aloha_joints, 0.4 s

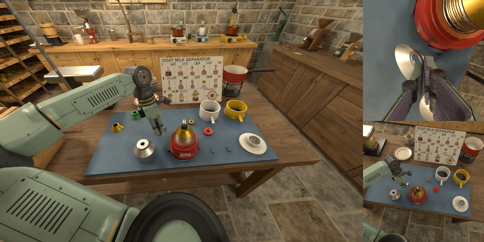R joints -75 107 79 116 58 91 30, 603 63 110, -13 -17 -98, -94 -29 17, 1. Torso joints 617. Base. Head -5 45. Camera 237 -7 529, 70 -6 -71, -9 -100 0
[-1.312, 1.872, 1.387, 2.019, 1.008, 1.581, 0.519, 0.01, 0.617, 0.000, 0.000, 0.000, -0.086, 0.785]

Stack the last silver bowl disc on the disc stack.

[-1.211, 1.853, 1.482, 1.805, 0.858, 1.690, 0.446, 0.00, 0.617, 0.000, 0.000, 0.000, -0.086, 0.785]
